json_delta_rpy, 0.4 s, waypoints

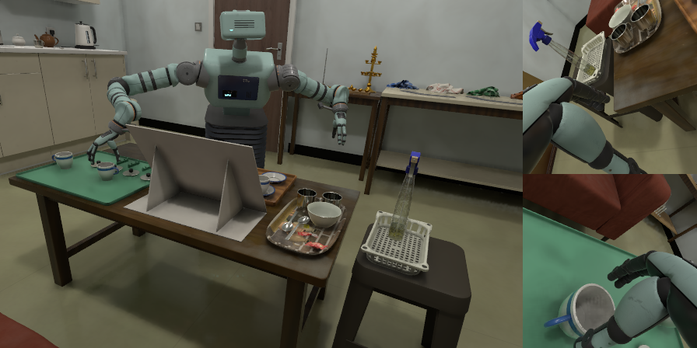R 555 -498 80, 0 0 -100, 40 -92 0, 74, tips 12 -4 105, 18 83 105, 3 82 105. L 450 419 165, 0 0 -100, -100 0 0, 81, tips 13 11 103, 18 -89 104, 3 -89 105. Base. Camera 1735 -55 497, -93 11 -36, 10 99 6

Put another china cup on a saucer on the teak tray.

{"right": {"position": {"x": 0.2, "y": 0.0, "z": -32.0}, "rotation": {"roll": -0.1, "pitch": 0.0, "yaw": 0.0}, "grip": 0.92, "thumb": {"thumb_x": 0.1, "thumb_y": -0.5, "thumb_z": 0.0}, "index": {"index_x": -0.1, "index_y": 0.2, "index_z": 0.0}, "middle": {"middle_x": 0.0, "middle_y": 0.6, "middle_z": 0.0}}, "left": {"position": {"x": 0.1, "y": -0.2, "z": 0.1}, "rotation": {"roll": 0.2, "pitch": -0.4, "yaw": 0.0}, "thumb": {"thumb_x": -0.1, "thumb_y": -0.6, "thumb_z": 0.1}, "index": {"index_x": -0.1, "index_y": 0.6, "index_z": 0.1}, "middle": {"middle_x": 0.0, "middle_y": -0.2, "middle_z": 0.0}}, "base": {"forward": 0.3, "left": 1.1, "turn_left": 0.0}}
